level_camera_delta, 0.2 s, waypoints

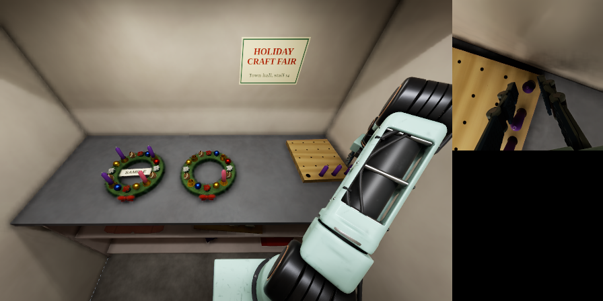R 619 620 509, 28 94 20, 58 0 -82, 38. Base. Camera 727, 0 72 70, 100 0 0

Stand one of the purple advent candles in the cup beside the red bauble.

R500519500500500501500 B500501500
